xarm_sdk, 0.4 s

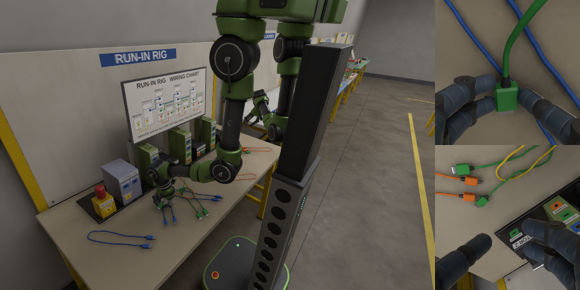R 345 -450 244, 41 8 -91, 41 87 26, 28, tips 0 -23 146, 12 22 147, -12 22 147. L 412 283 27, 36 1 -93, -91 -22 -35, 18, tips 0 18 146, 12 -19 147, -12 -17 147. Base. Camera -258 770 843, 50 -71 -50, -80 -60 5
right.set_servo_cartesian([344.6, -449.6, 244.3, 164.1, 19.0, 149.4])
right.set_gripper_position(190)
right.move_thumb(0.0, -23.2, 145.6)
right.move_index(11.5, 22.0, 146.6)
right.move_middle(-11.5, 22.1, 146.5)
left.set_servo_cartesian([411.6, 283.0, 27.2, -159.3, -3.9, -78.1])
left.set_gripper_position(124)
left.move_thumb(0.0, 17.6, 145.6)
left.move_index(11.5, -18.7, 147.0)
left.move_middle(-11.5, -17.2, 147.2)
base.move(0.0, 0.0, 0.0)

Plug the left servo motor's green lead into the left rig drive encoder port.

right.set_servo_cartesian([344.4, -449.6, 244.4, 164.2, 19.0, 149.4])
right.move_thumb(0.0, -23.2, 146.1)
right.move_index(11.5, 22.7, 147.0)
right.move_middle(-11.5, 22.5, 146.6)
left.set_servo_cartesian([413.8, 283.2, 23.7, -166.7, -0.2, -77.4])
left.set_gripper_position(22)
left.move_thumb(0.0, 10.3, 143.1)
left.move_index(11.5, -13.3, 145.5)
left.move_middle(-11.5, -11.9, 145.3)
base.move(0.0, -0.2, 0.0)
